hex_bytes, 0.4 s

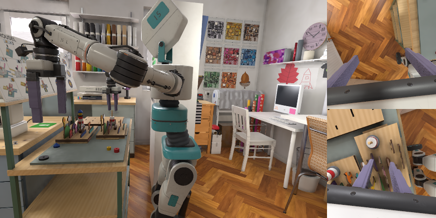R -367 237 1308, 2 100 7, 95 0 -30, 43. L -360 127 572, 0 100 0, -4 0 100, 128. Base. Camera 416, 1 17 99, 100 -4 0

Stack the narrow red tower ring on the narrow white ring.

447A8F8FD8117C86B8A92800800800800800800000800800800
